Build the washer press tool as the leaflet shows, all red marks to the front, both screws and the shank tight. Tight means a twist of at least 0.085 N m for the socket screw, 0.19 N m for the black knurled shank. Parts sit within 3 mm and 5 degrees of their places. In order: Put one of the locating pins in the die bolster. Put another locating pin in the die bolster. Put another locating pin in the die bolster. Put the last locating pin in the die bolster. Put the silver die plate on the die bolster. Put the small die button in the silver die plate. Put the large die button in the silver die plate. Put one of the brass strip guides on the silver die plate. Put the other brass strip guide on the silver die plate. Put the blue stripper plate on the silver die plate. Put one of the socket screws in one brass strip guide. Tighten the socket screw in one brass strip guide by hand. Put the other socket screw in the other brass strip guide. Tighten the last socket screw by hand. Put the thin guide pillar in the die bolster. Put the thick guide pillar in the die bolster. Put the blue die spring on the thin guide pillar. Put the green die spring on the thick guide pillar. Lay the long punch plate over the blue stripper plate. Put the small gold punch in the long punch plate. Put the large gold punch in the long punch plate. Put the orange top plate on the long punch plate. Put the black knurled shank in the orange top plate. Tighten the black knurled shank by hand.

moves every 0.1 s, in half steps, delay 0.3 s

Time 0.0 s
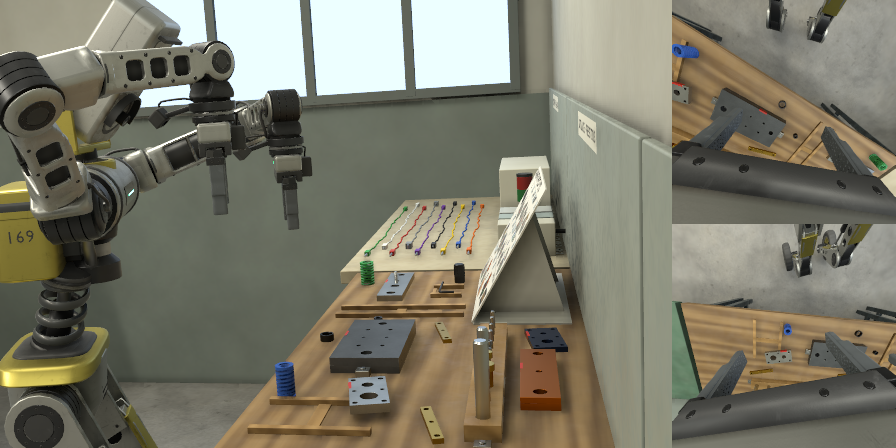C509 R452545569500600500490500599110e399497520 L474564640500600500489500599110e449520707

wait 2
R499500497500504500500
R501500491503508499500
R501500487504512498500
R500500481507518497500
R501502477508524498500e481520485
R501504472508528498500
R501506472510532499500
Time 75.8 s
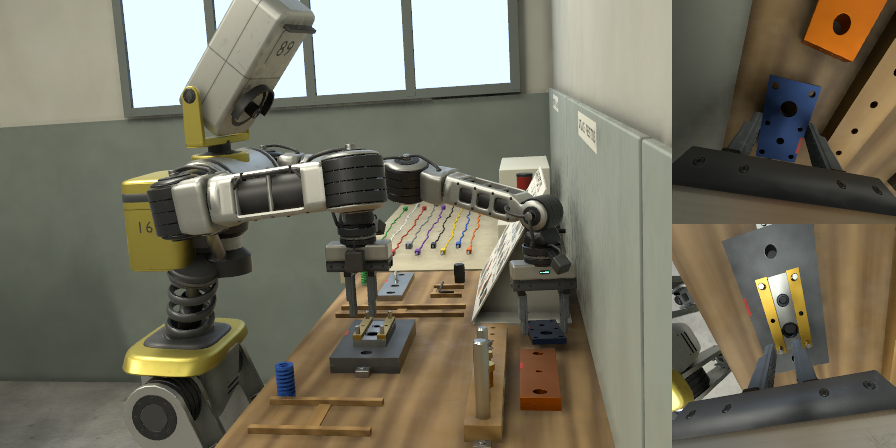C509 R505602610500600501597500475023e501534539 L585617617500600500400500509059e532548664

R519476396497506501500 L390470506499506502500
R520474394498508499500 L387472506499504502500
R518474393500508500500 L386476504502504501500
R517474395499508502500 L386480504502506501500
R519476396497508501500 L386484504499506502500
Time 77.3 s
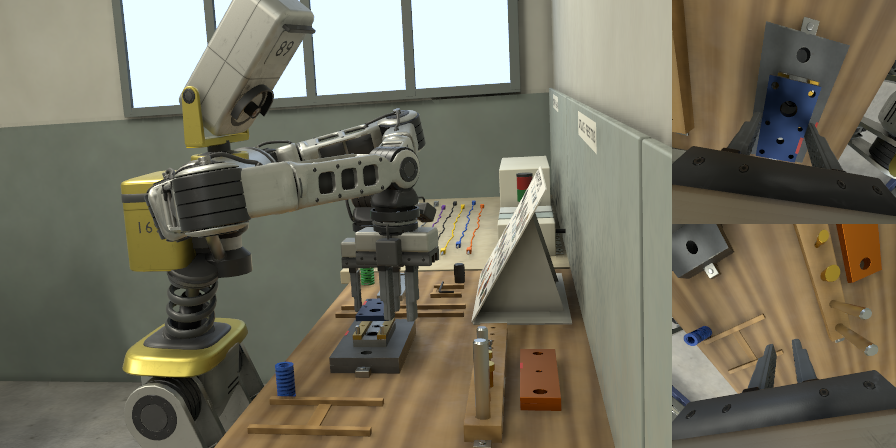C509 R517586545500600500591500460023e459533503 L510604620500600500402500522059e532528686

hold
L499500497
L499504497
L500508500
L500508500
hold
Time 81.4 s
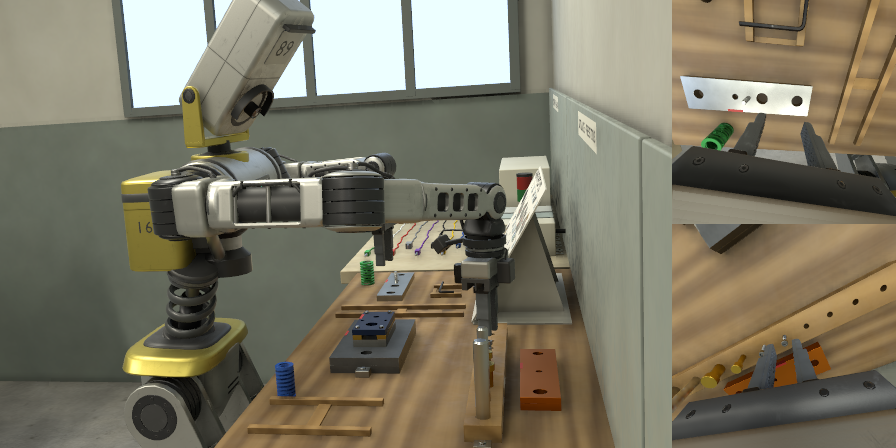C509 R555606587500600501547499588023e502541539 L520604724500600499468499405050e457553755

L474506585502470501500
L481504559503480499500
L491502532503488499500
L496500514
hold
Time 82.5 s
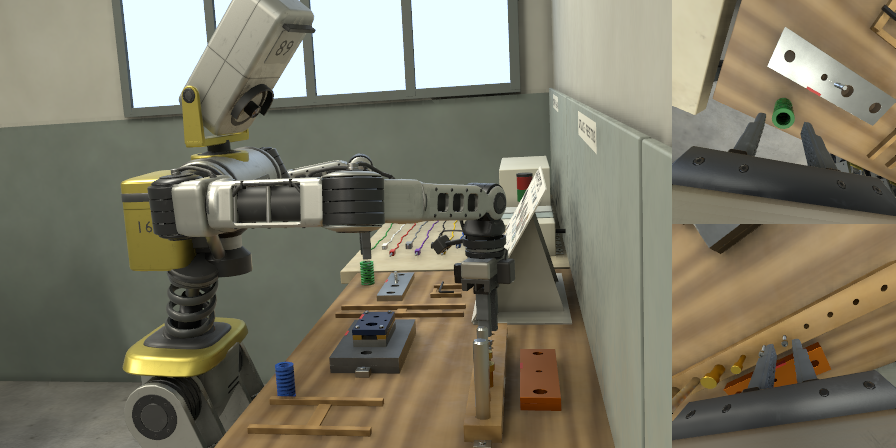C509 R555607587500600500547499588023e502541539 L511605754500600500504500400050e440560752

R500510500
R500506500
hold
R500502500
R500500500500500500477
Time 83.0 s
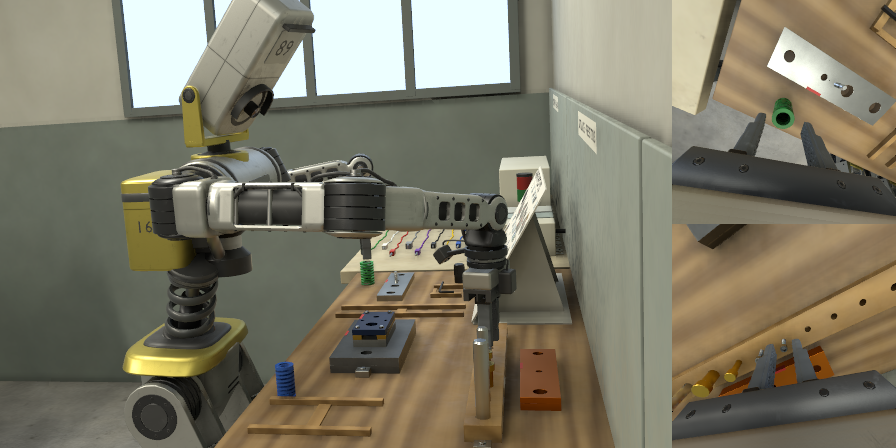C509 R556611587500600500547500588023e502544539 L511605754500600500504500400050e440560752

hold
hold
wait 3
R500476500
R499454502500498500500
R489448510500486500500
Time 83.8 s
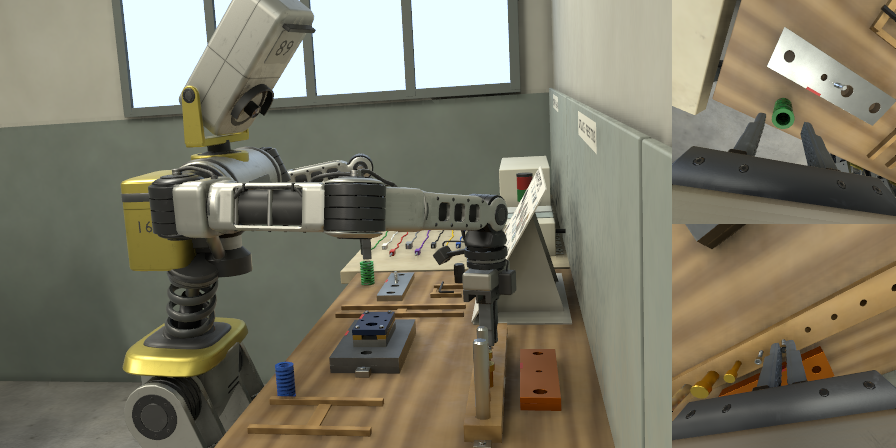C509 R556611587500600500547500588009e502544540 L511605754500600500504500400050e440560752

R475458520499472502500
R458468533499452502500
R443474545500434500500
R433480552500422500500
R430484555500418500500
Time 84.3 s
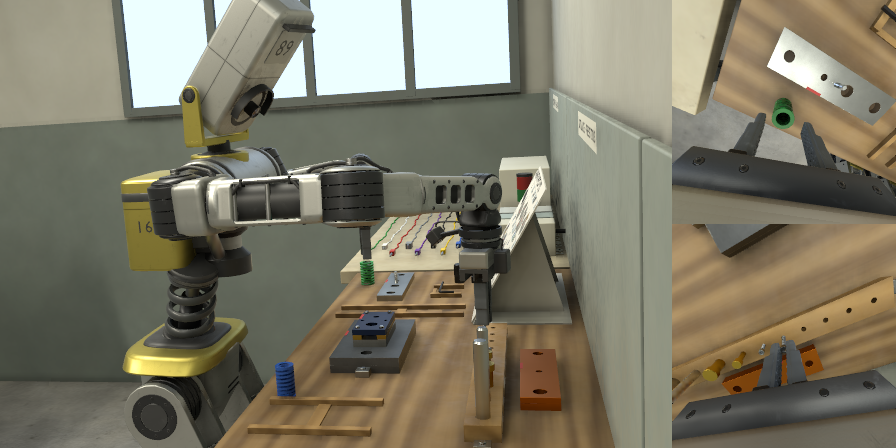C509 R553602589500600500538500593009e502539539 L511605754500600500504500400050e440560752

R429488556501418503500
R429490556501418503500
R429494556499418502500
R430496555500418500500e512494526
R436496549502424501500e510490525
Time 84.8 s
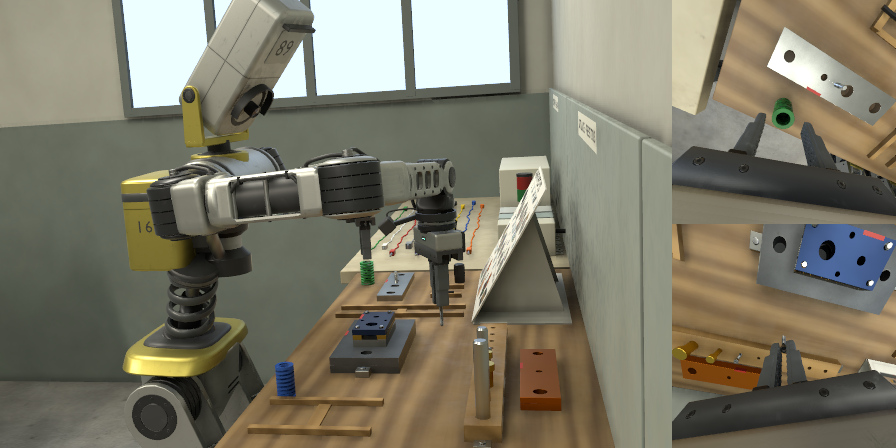C509 R536597602500600500469500595009e502536539 L511605754500600500504500400050e440560752

R443498545502434501500e511496528
R458500533499452502500
R474502522499470502500
R486504510500484500500
R495506504
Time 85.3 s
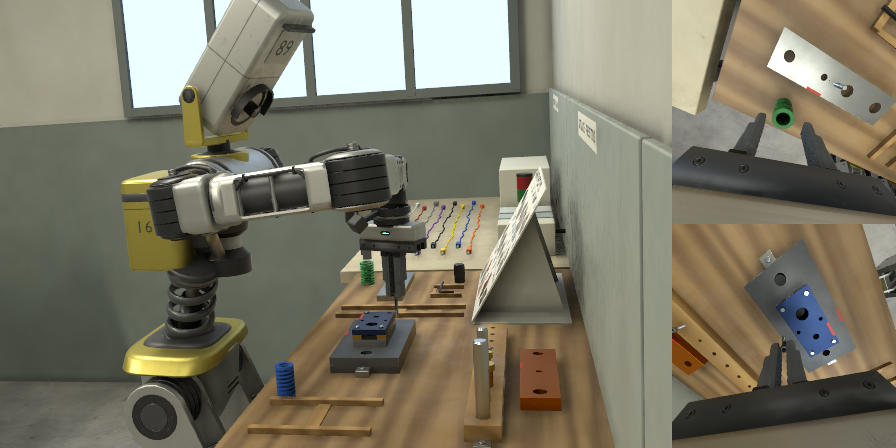C509 R518595616500600500414500552009e505535546 L511605754500600500504500400050e440560752

R500506500
hold
hold
hold
R500504500
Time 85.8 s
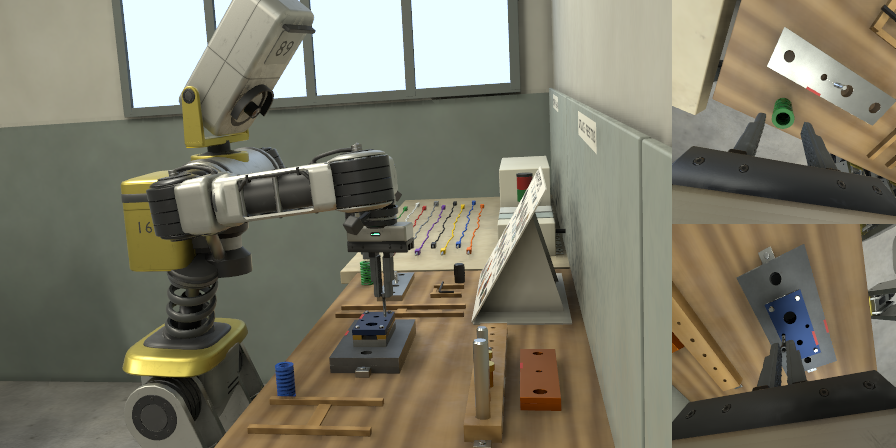C509 R514596619500600500408500538009e506536548 L511605754500600500504500400050e440560752

R501508498
R501510498
R500510500
hold
hold
hold
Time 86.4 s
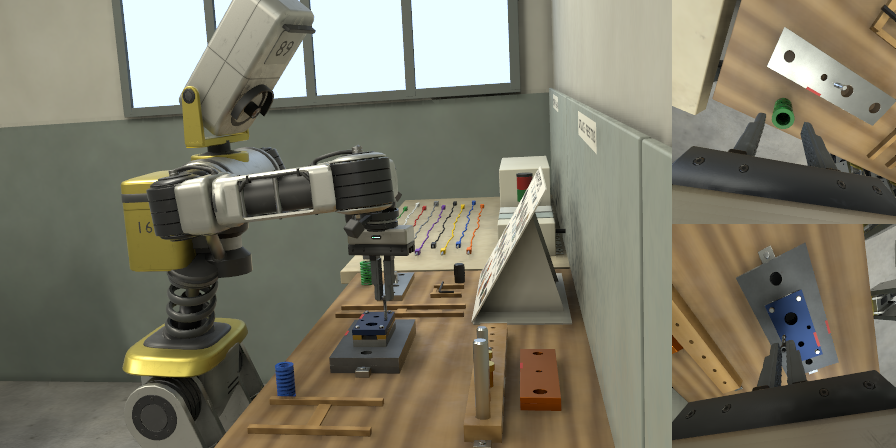C509 R515598619500600500408500538009e506536548 L512605754500600500504500400050e440560752

R500514500
R499528502
R499534502502502501500
R502530501
R500522500500500500500
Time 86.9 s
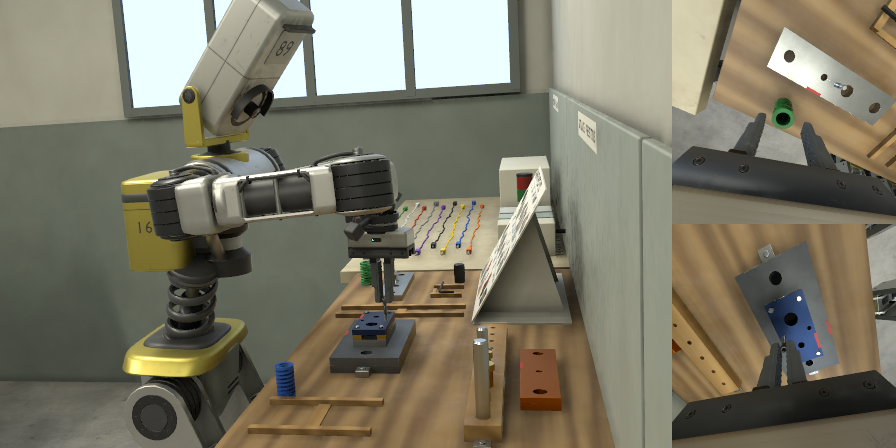C509 R515600619500600500408500539009e506537548 L511605754500600500504500400050e440560752

R500512500
R500506500
hold
hold
R500502500500548500500
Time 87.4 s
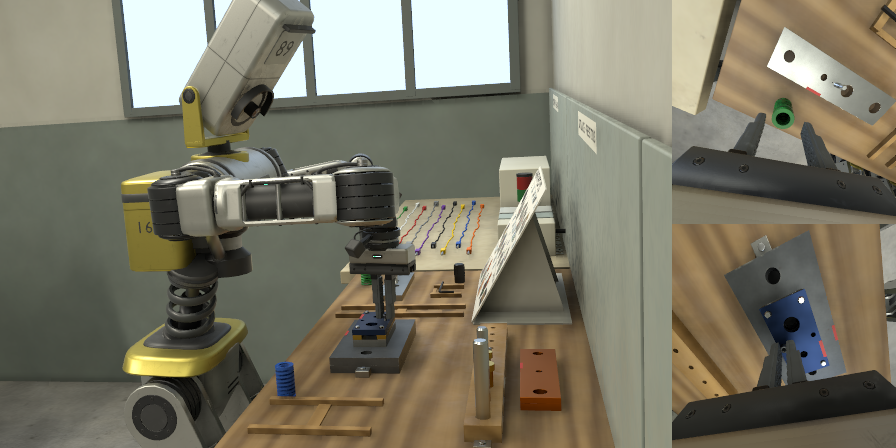C509 R515606619499600500408500539009e506541548 L512605754500600500504500400050e440560752

R500500500500598500500
R500500500500618500500
R499500502500620500500
R499500502500618500500
R501500503501618498500e500494500
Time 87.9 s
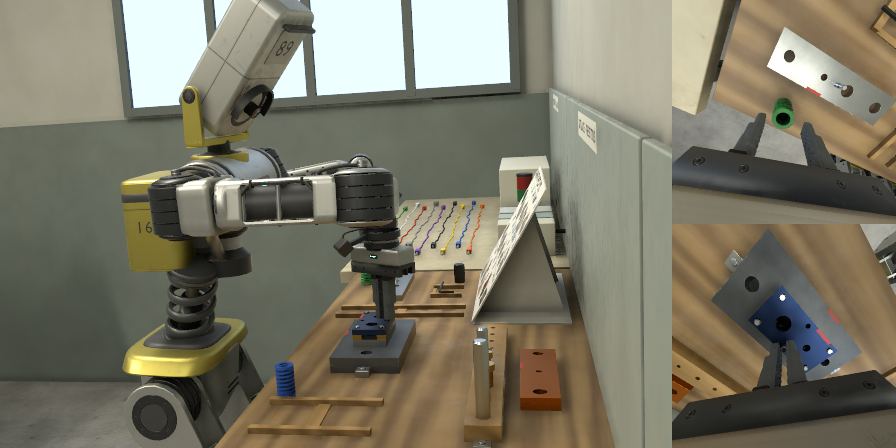C509 R515607619499600500434499575009e506541548 L511605754500600500504500400050e440560752

R501500503501620498500
R501500503500620500500
R501500503500618500500
R501500503501618498500
R501500503501620498500
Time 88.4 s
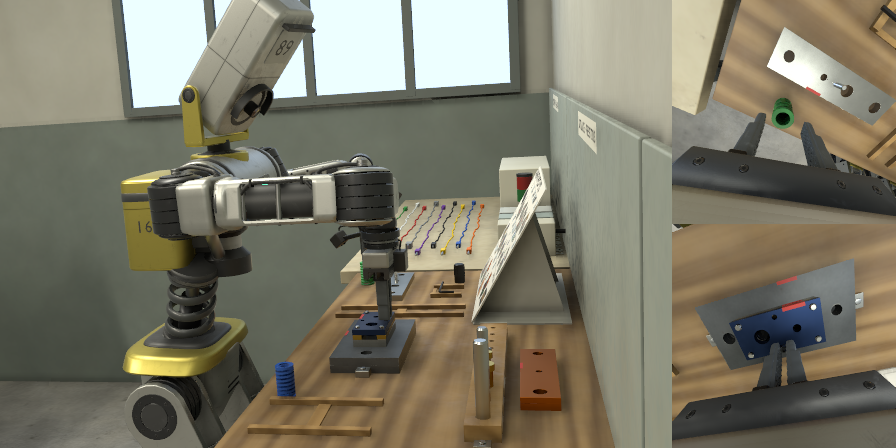C509 R515607619500600500537500593009e506541548 L511605754500600500504500400050e440559752

R501500503503620499500
R501500503503618499500
R501500503501618498500e501496503
R502500501500620500500
R502500501500620500500
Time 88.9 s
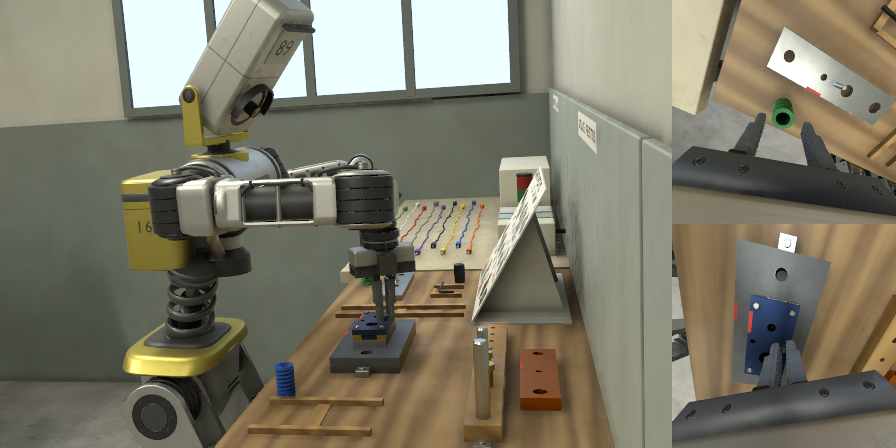C509 R515607619500600500600500510009e506542548 L511605754500600500504500400050e440559752

R502500501501620498500
R502500501501620498500
R502500501501618498500
R502500501500618500500
R502500501500620500500e501496506
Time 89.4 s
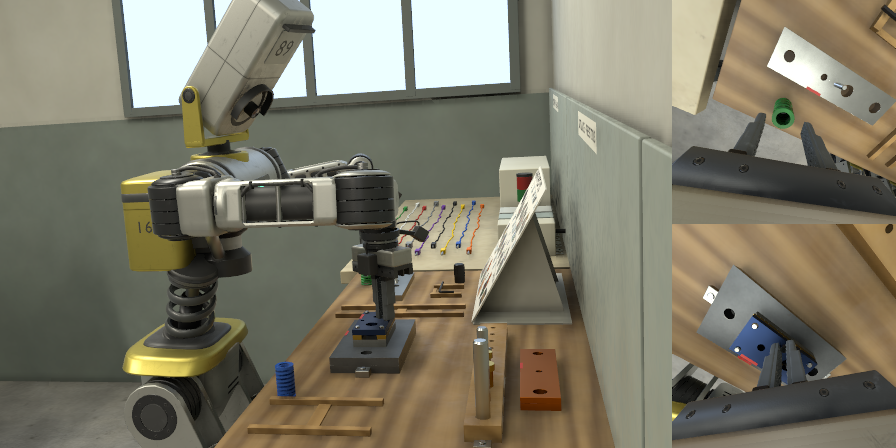C509 R515607619500600500554500416009e506542548 L511605754500600500504500400050e440560752

R502500501500620500500
R502500501500620500500
R502500501500620500500
R502500501500618500500
R502500501500610500510
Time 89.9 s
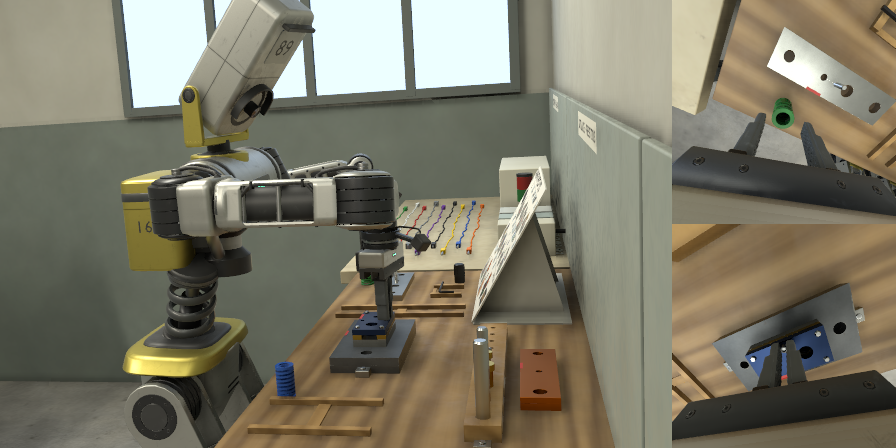C509 R515607619500600499450499413009e506542548 L511605754500600500504500400050e440560752

R502500501500572500508
R500500500
R498500499500504500500
R498500499500492500500
R500500500500450500500
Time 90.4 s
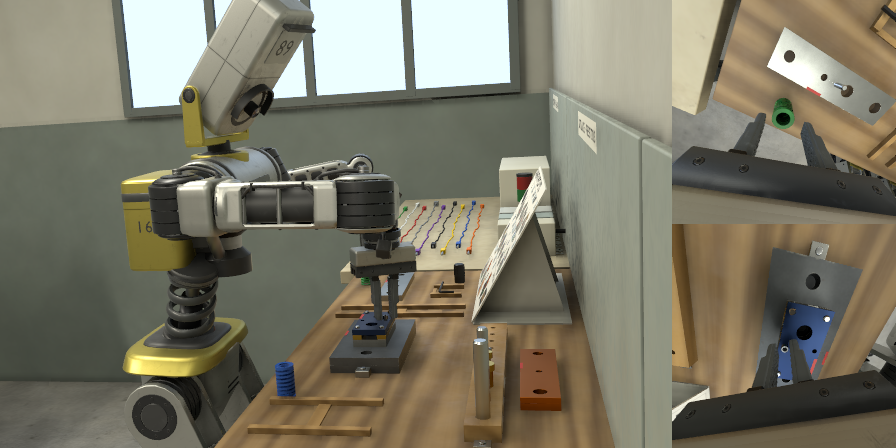C509 R515607619499600500402499481017e506543548 L512605754500600500504500400050e440560752

R500500500500406500500
R500500500500384500500
R500500500500380500500
R500500500500380500500
R500500500500380500500
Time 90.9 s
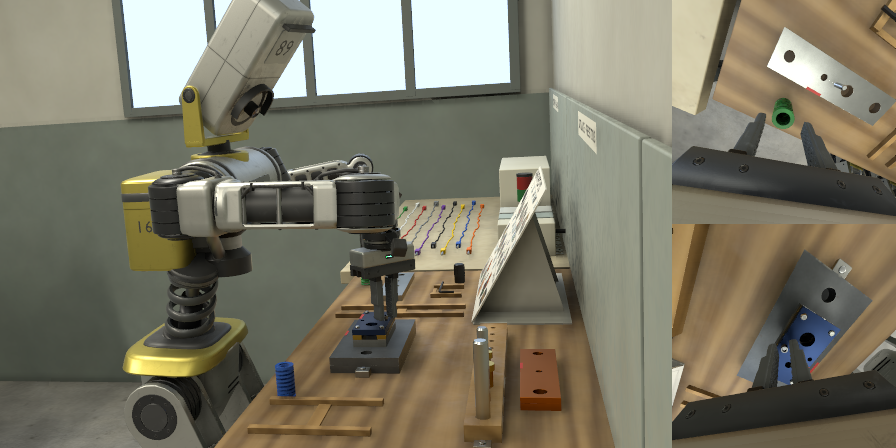C509 R515607619499600500420499440017e506543548 L511605754500600500504500400050e440560752

R500500500500378500500e500490500
R500500500500378500500
R500500500500380500500
R500500500500380500500
R500500500500380500500
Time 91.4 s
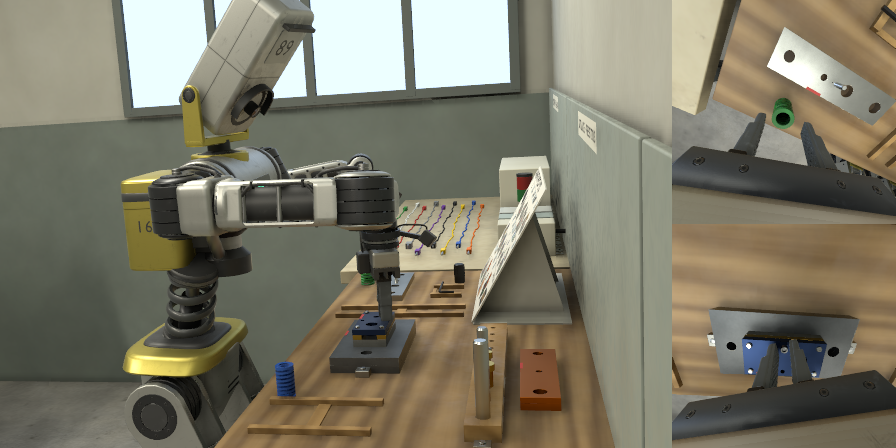C509 R515607619500600500518500402017e506542548 L512605754500600500504500400050e440559752

R500500500500380500500
R500500500500380500500
R500500500500380500500
R500500500500380500500
R500500500500378500500
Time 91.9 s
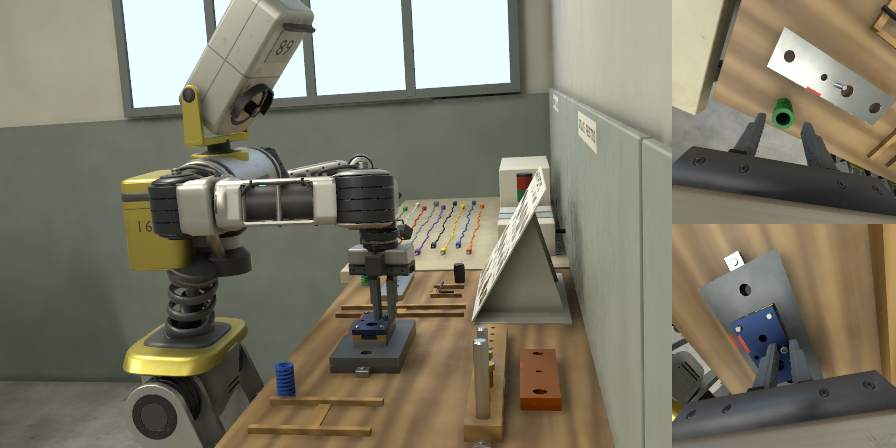C509 R515607619500600500596499472017e506542548 L511605754500600500504500400050e440559752

R500500500500378500500
R500500500500380500500
R500500500499380502500
R500500500499380502500
R500500500500380500500
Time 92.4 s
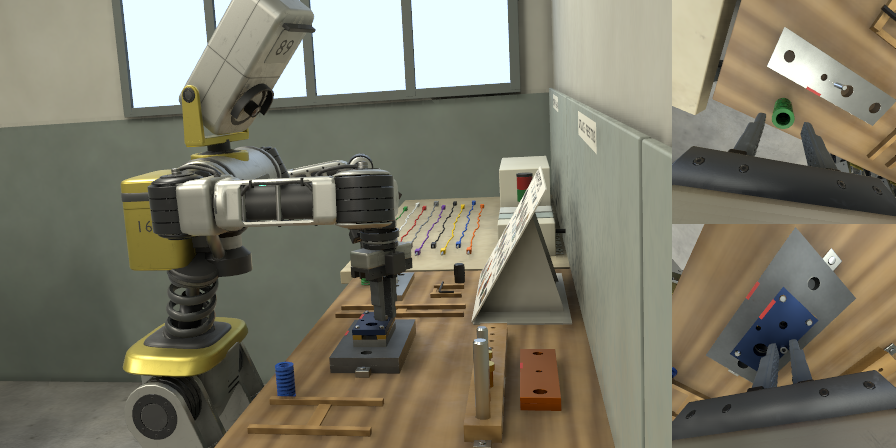C509 R515607619501600501568499574017e506542548 L511605754500600500504500400050e440559752

R500500500500380500500
R500500500500378500500
R500500500500386500484
R500500500500428500500
hold
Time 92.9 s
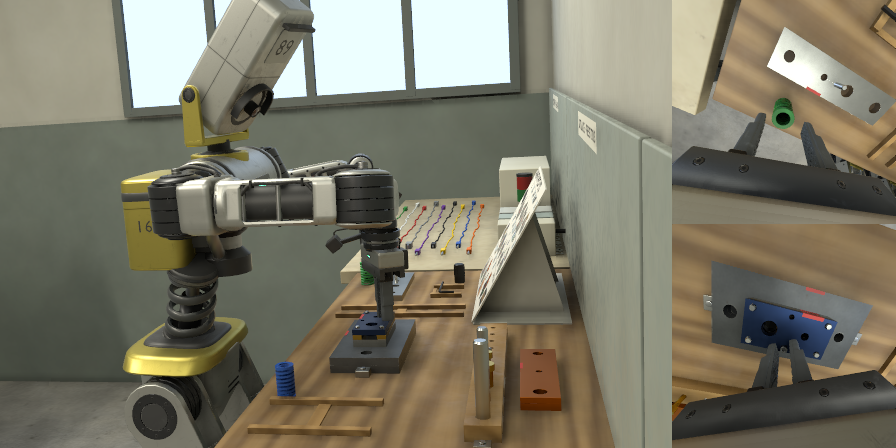C509 R515607619500600500465500594017e506542548 L511605754500600500504500400050e440559752

hold
R500500500500508500500e500492500
R500500500500550500500
R500500500500594500500
R499500502500616500500
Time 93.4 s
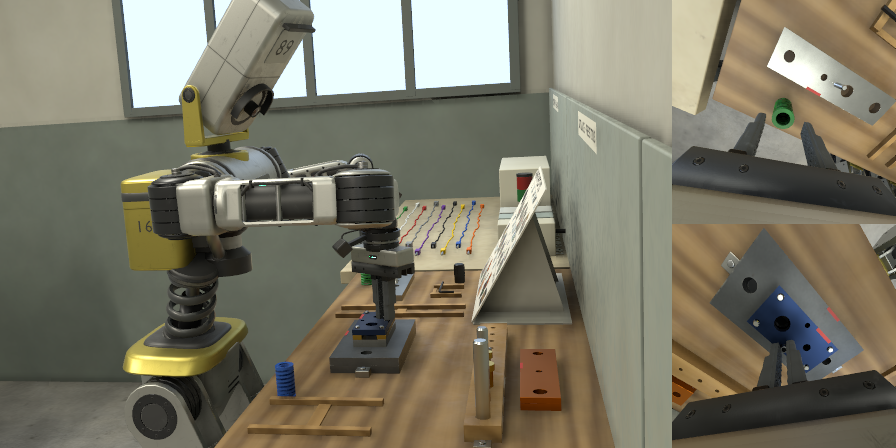C509 R515607619500600500429500571009e506542548 L511605754500600500504500400050e440559752

R499500502500620500500
R499500502500620500500
R499500502500620500500
R501500503500620500500e501496503
R501500503501620498500
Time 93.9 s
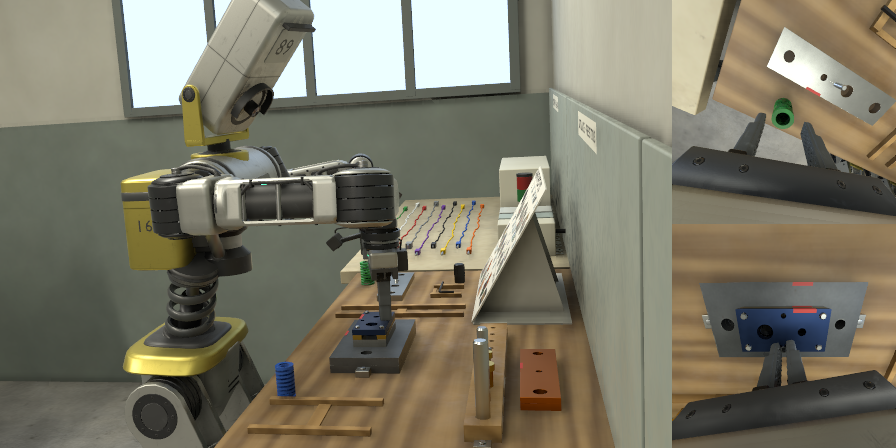C509 R515607619500600500511500599009e506541548 L512605754500600500504500400050e440559752

R501498503501620498500
R501498503503620499500
R501498503503622499500
R501498503501622498500
R501498503501620498500
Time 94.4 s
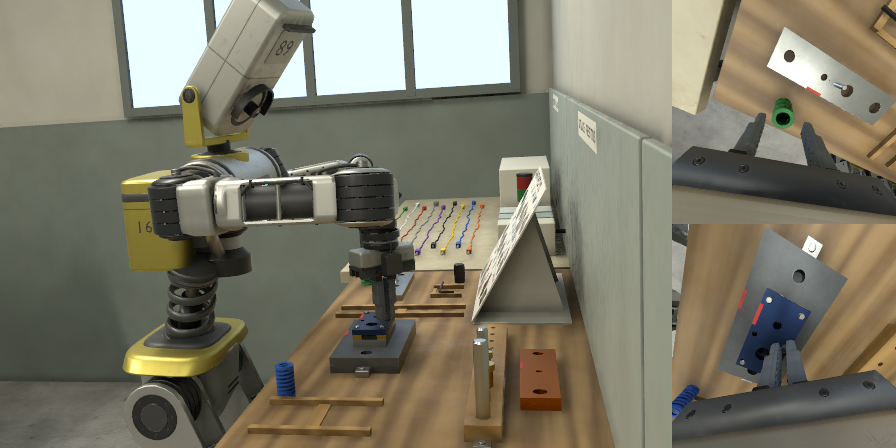C509 R515607619500600500594500535009e506541548 L511605754500600500504500400050e440560752

R501498503501620498500e501496503
R502498501501620498500
R502498501500620500500
R502498501500620500500
R502498501501622498500
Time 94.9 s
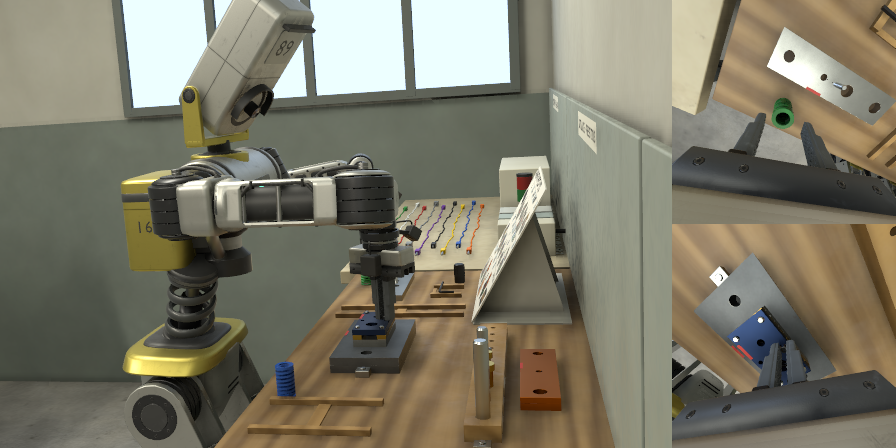C509 R515607619501600500573499432009e506542548 L511605754500600500504500400050e440560752

R502498501501622498500
R502498501500620500500
R502498501500620500500e501494503
R502498501500620500500
R502498501500620500500
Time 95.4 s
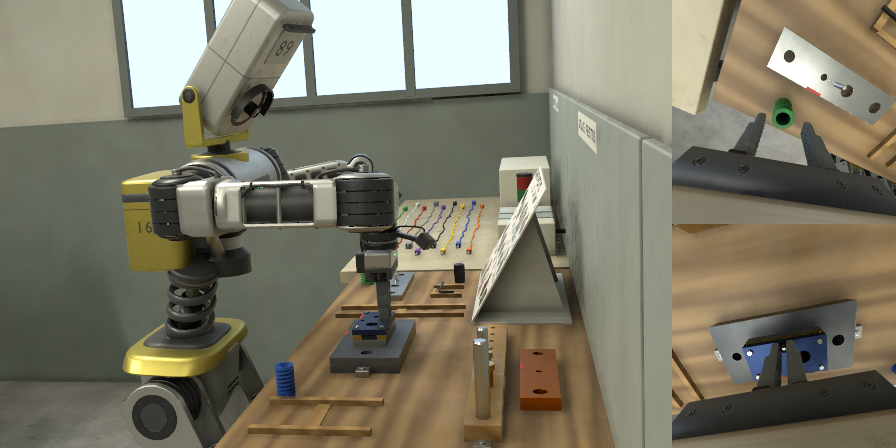C509 R515607619500600500471500404009e506543548 L511605754500600500504500400050e440560752

R502496501498614499500
R502496501498572499500
R500496500501526498500
R500496500501504498500
hold
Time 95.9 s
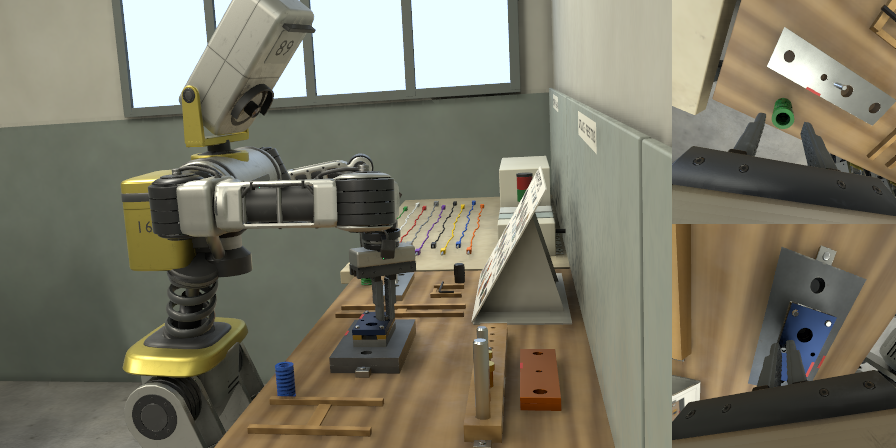C509 R515607619499600499403499477009e506543548 L512605754500600500504500400050e440559752

R500496500500500500510
R500496500500500500508
R500498500
hold
R500502500500492500500
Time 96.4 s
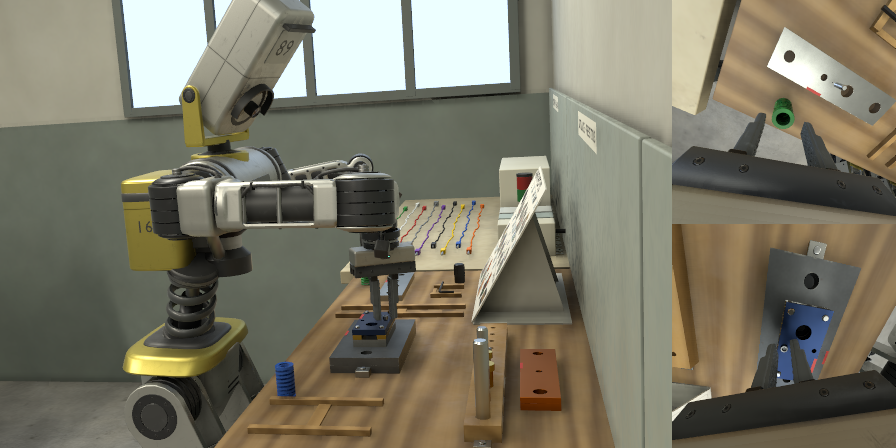C509 R515606619500600500402500482019e506543548 L511605754500600500504500400050e440559752

R500502500500450500500
R500500500500406500500
R500500500500384500500
R500500500500380500500
R500500500500380500500
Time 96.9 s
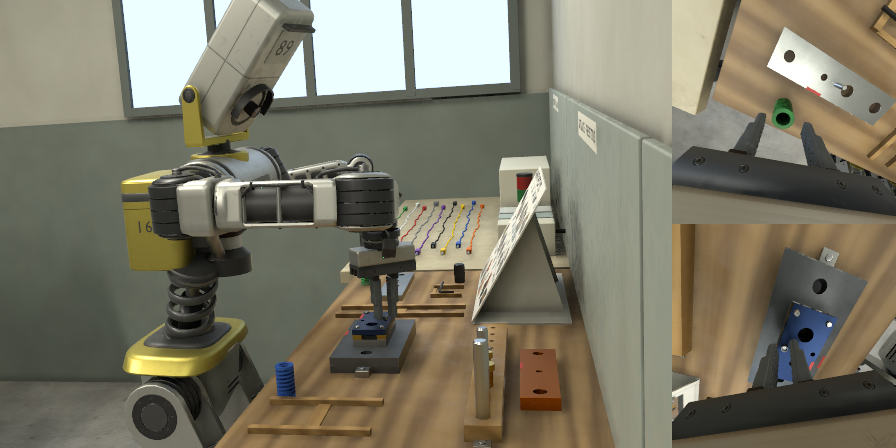C509 R515607619500600500409500458017e506543548 L511605754500600500504500400050e440559752

R500500500500380500500
R500500500500380500500
R500502500498380499500
R500500500498380499500
R500500500500378500500
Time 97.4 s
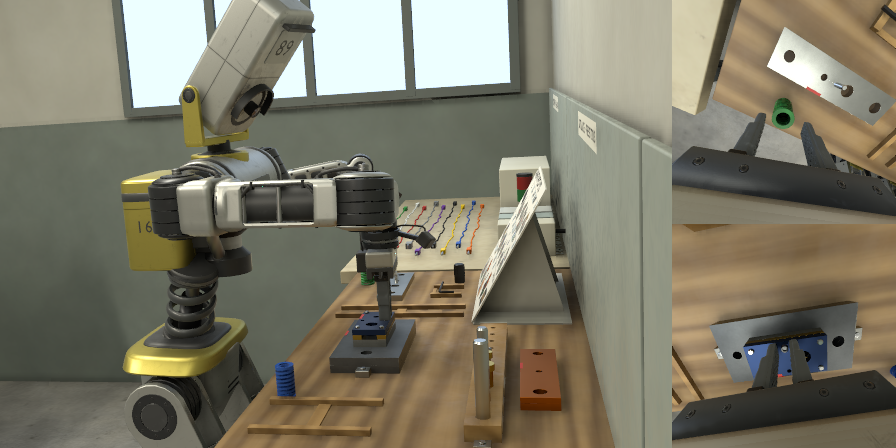C509 R515607619500600500496500400017e506543548 L511605754500600500504500400050e440559752

R500500500500378500500
R500500500500380500500
R500500500500380500500e499492497
R500500500499380502500 Le498506499
R500500500499380502500
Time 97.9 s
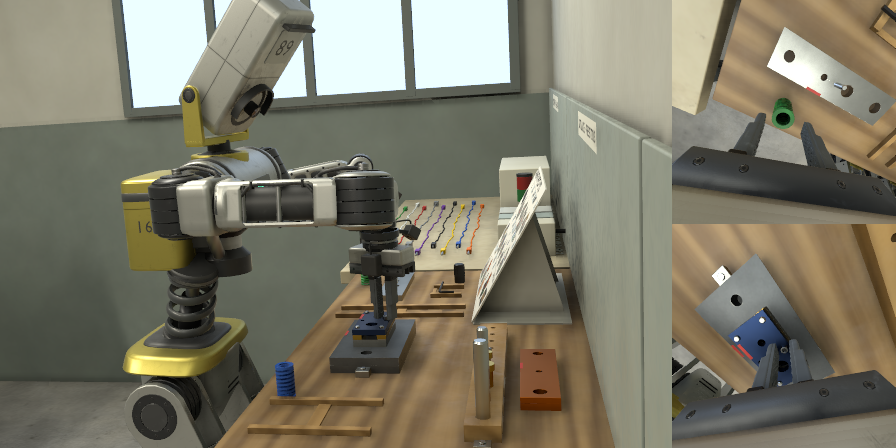C509 R515607619501600500588499452017e506542548 L511605754500600500504500400050e440559752

R500500500500380500500
R500500500500380500500
R500502500500378500500
R500502500500378500500
R500500500500380500500
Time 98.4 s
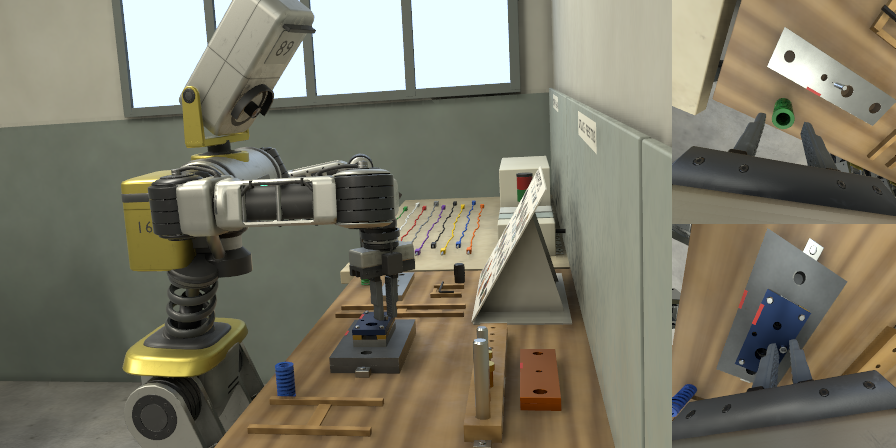C509 R515607619500600501582499557017e506542548 L512605754500600500504500400050e440560751

R500500500500380500500
R500500500500380500500e500492500
R500500500499380502500
R500500500499388502483
R500500500500428500500
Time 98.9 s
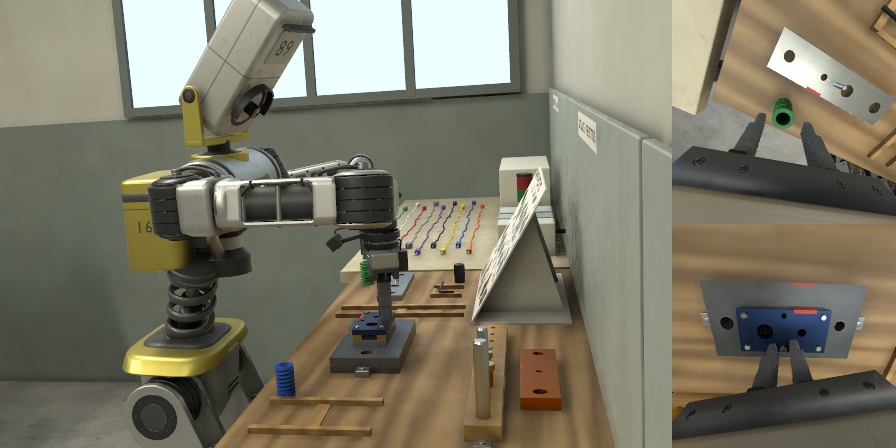C509 R515607619500600501486499599017e506542548 L511605754500600500504500400050e440560751

hold
R500500500500496500500
R500500500500508500500
R500500500500548500500
R500500500500594500500
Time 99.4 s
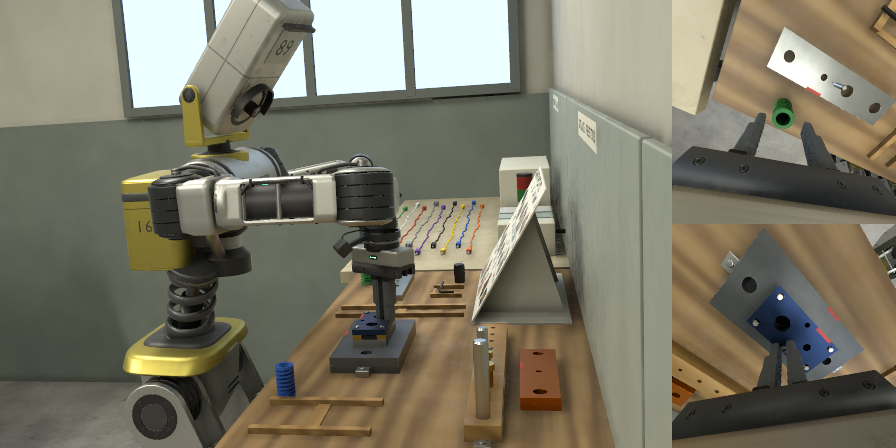C509 R515607619499600500429499570009e506541548 L511605754500600500504500400050e440560751

R500500500500616500500
R499500502500620500500
R499500502500620500500
R499500502500620500500
R499500502500620500500e500494500
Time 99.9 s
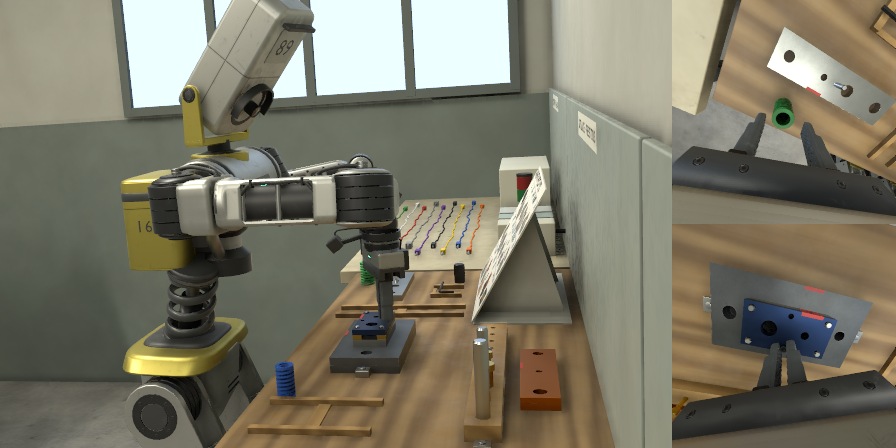C509 R515607619499600501489499599009e506542548 L511605754500600500504500400050e440560751

R499500502500620500500
R499500502500620500500
R501500503501620498500
R501500503501622498500
R501500503500622500500
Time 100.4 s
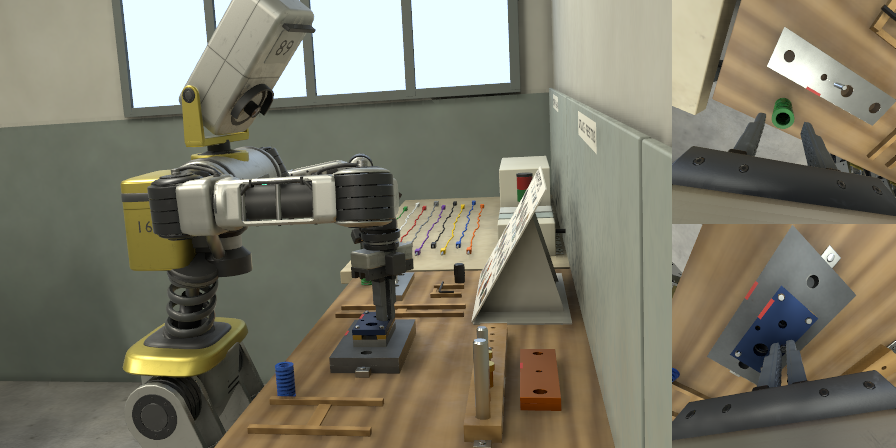C509 R515607619500600500584500555009e506541548 L511605754500600500504500400050e440560751

R501500503500620500500
R501500503501620498500
R501500503501620498500e500498500
R502500504501620498500
R503500502500620500500
